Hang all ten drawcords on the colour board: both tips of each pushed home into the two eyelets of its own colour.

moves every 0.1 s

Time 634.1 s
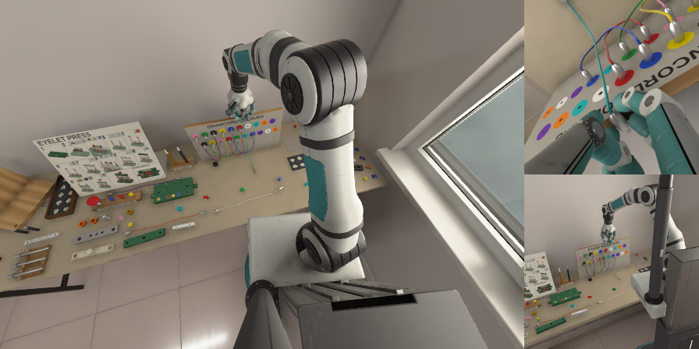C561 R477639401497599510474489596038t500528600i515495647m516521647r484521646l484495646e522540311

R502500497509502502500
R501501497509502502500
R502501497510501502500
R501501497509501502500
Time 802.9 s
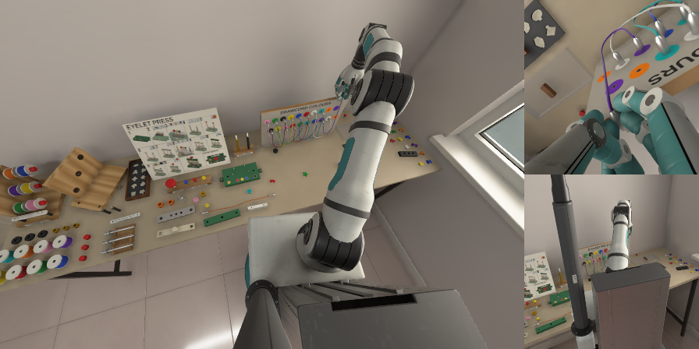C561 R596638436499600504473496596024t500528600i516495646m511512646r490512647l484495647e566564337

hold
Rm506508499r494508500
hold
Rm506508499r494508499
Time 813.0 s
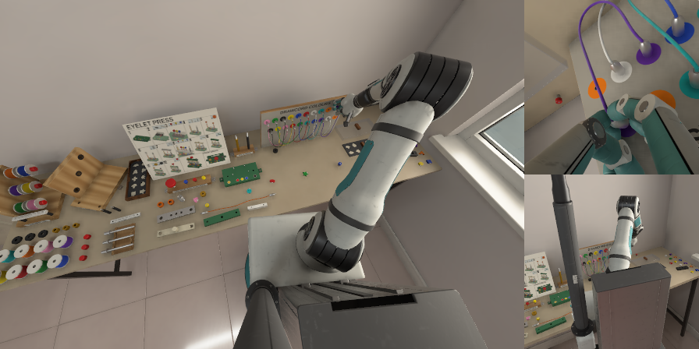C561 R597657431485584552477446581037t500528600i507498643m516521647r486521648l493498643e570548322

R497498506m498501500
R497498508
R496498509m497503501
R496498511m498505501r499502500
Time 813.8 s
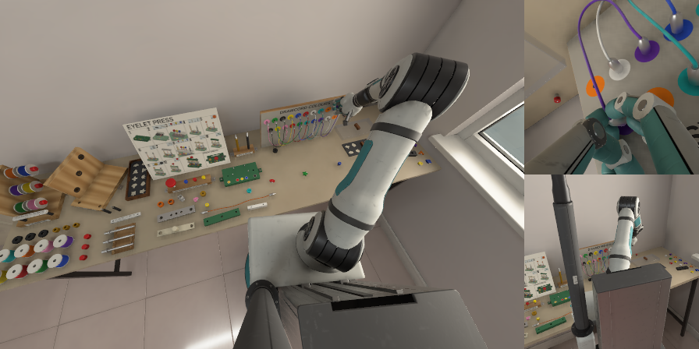C561 R597657433485584552476446580032t500528600i506495643m515517645r487517646l492496644e570549324

R496500512m501516504r498514505
Rm501520505r497516505
Rm500522505r497518505
R495499513
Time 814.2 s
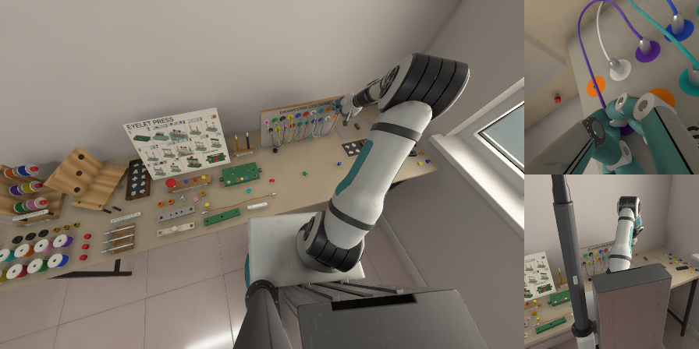C561 R597657433485584553477445580036t500528600i507496643m516519647r486520648l492497644e570549324

hold
hold
R496499510502500501500
R496500506505500501500
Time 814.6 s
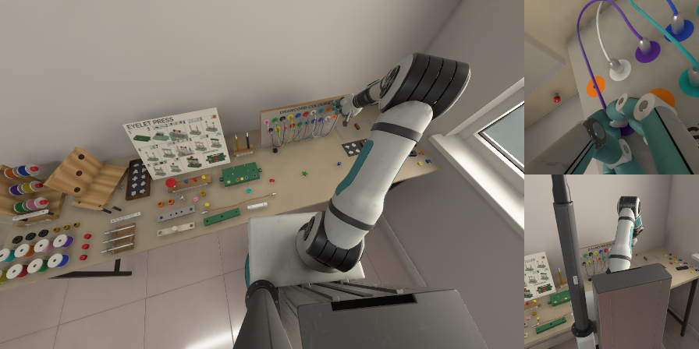C561 R597657433484582554477443579037t500528600i506497643m516521647r486521649l492498643e570549323

R497500505505500501500
R497499506504500501500
R496498509503500501500m501496498r501496497
R495497511503500501500m502493496r501495496
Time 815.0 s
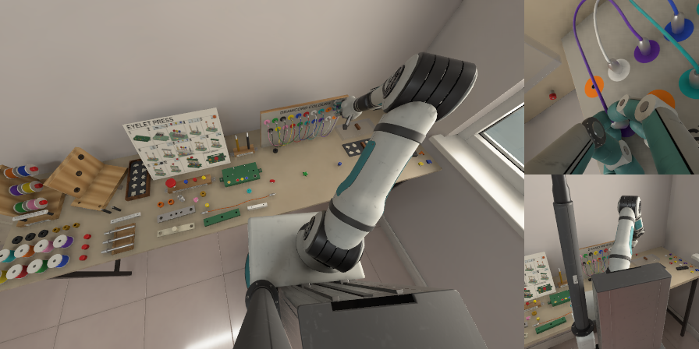C561 R597658432483579559478438575039t500528600i506498643m515523647r485522649l492498643e571548321

R495497512m502491496r501495496
R495499511502500500500r501497497
R495499510m501501501r500502500
R495499510501500500500m500508504r500508504
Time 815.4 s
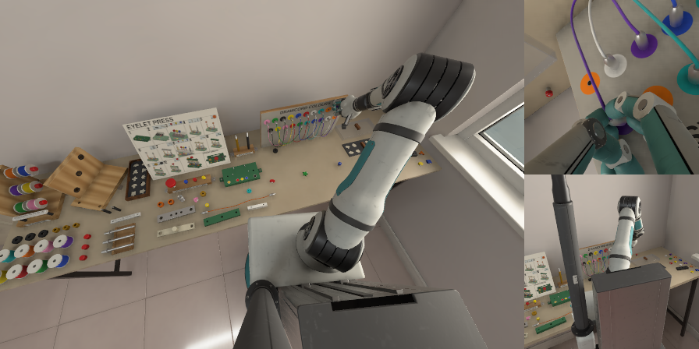C561 R597657433482577561478436574031t500528600i507495643m517515644r487515644l492495644e571549322

hold
Rm497512504r500509504
R496498510m496516504r500512505
Rm495520504r501515505
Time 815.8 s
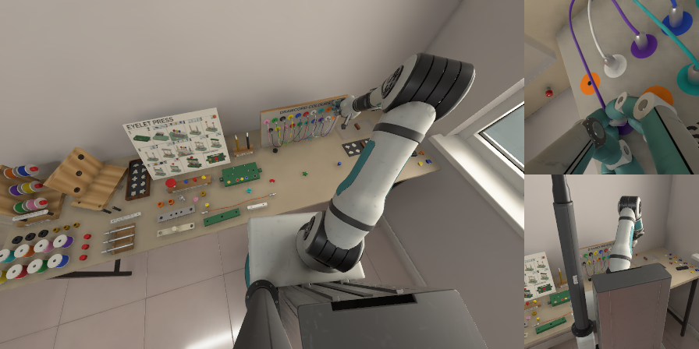C561 R597657433482577562479436574034t500528600i507496643m517517646r485517647l492496644e571549322

Rm496522504r501518505
Rm497523503r502521504
Rm497524502r502523503
hold
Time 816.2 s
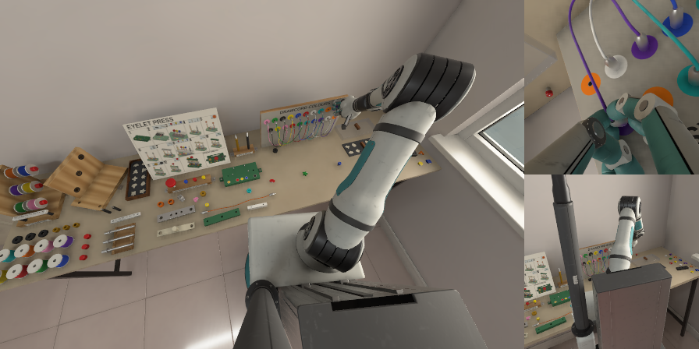C561 R597658433482577562478436573035t500528600i507497643m516519647r486519648l493498643e571549322

hold
hold
R498495504494500499500
R500493497490500497500
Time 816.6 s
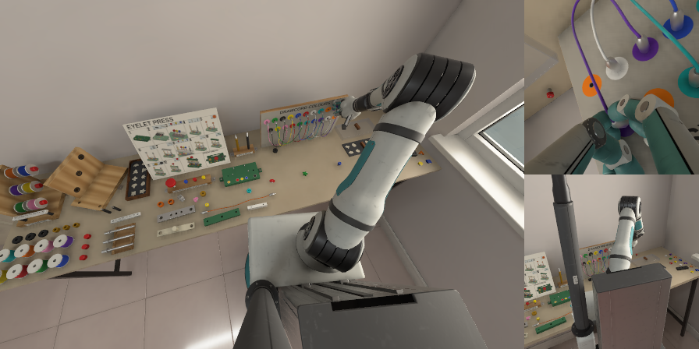C561 R597658432482579559478438575038t500528600i507500643m515523647r486522648l492500643e571548322

R500493498492501497500m501498500r500499499
R499494500497501499500m502493499r500494498
R499495501m503490498r500490496
Rm503492499r500491497
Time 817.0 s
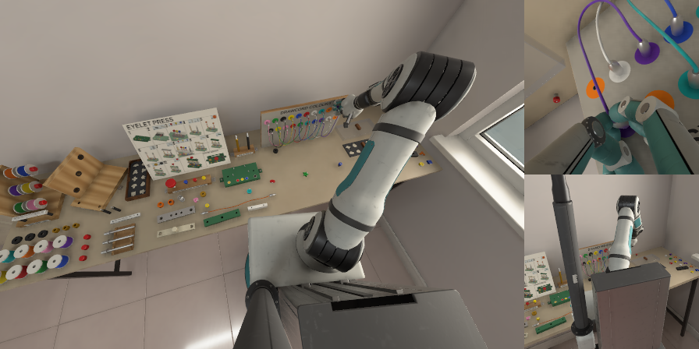C561 R598657430484583554477444579035t500528600i507501643m517519646r486519647l492501643e570548320

Rm499500500r500499500
Rm498504501r500504502
Ri509497501m498506501r499506501l491497501
hold
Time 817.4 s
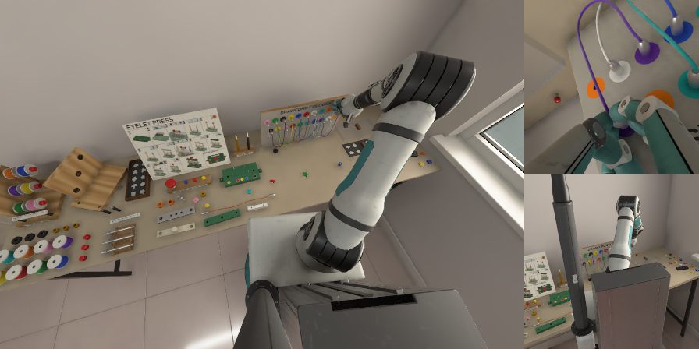C561 R597657430485583554477444580035t500528600i508500643m515519646r486519647l492500643e570548320

Ri509497500l491498500
Ri508497501l490497501
Ri503498502l497498502
Ri500498502l500498502
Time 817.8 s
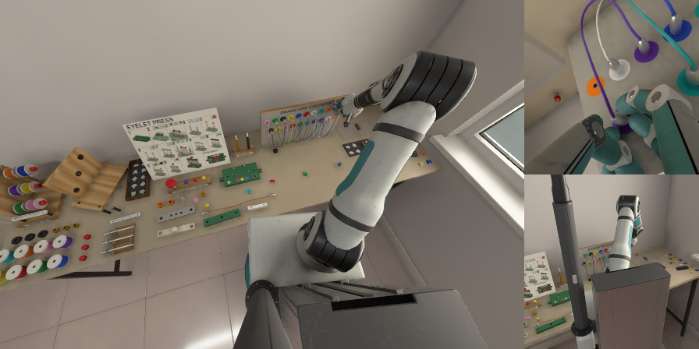C561 R598656430485583554477444580037t500528600i518497644m516521647r485521646l481497644e570548320

Ri498499502l503498502
hold
hold
hold
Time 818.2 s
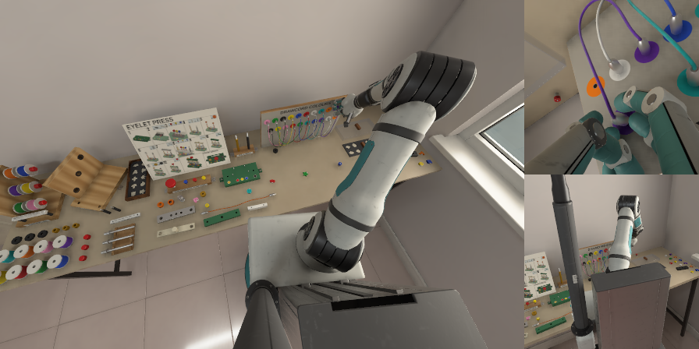C561 R598656430485583554477444580037t500528600i516496646m516521647r485521646l484495646e570548320

hold
Ri499499501
hold
hold
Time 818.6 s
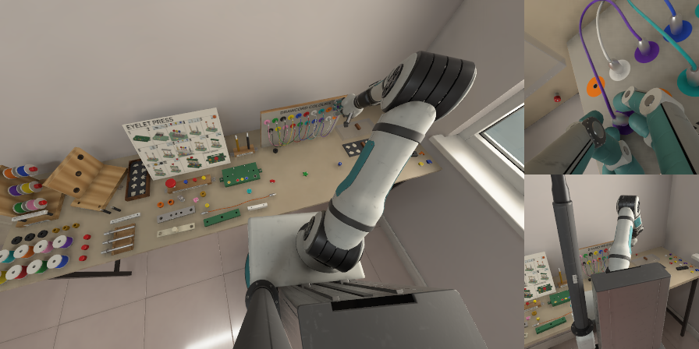C561 R598656430485583554477444580037t500528600i515495647m516521647r485521646l484495646e570548320

R502496492
R504494484
R504491476
R502490473499500499500
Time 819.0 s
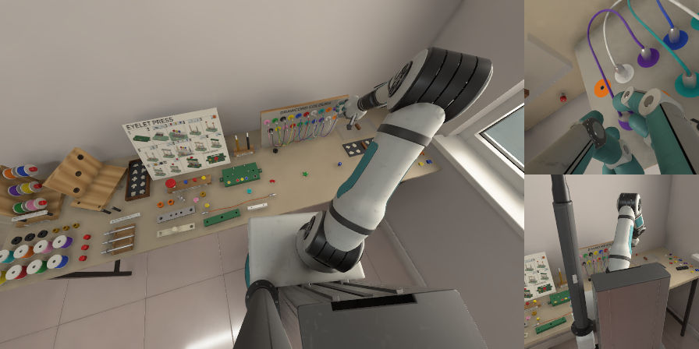C561 R599654423485583554477444580037t500528600i515495647m516521647r485521646l484495646e570544316

R494493480498502497500
R485497491497503496500
R486499498
hold
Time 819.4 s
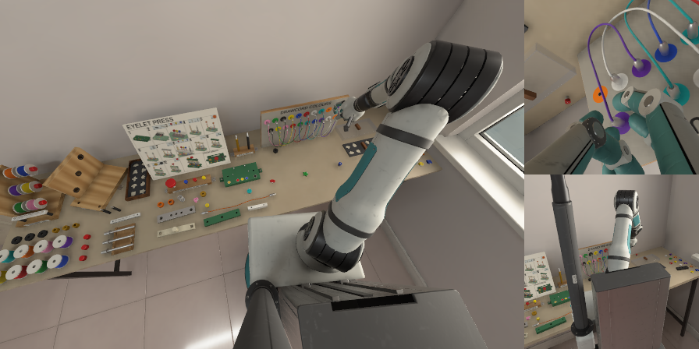C561 R595653419490585552477447582037t500528600i515495647m516521647r485521646l484495646e566540312

hold
hold
B500496500
B500489500
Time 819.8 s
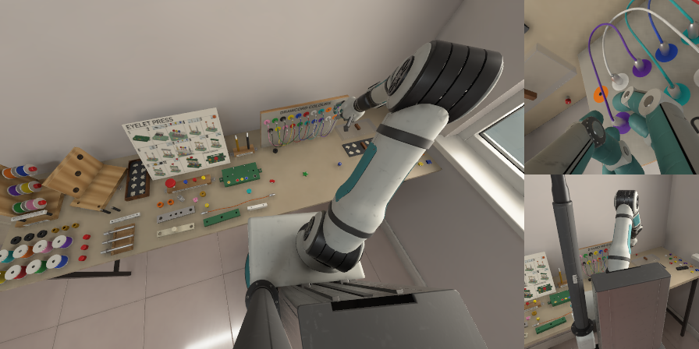C561 R595652419490585552477447582037t500528600i515495647m516521647r485521646l484495646e566540312

B500479500
B500469500
B500461500
B499454500
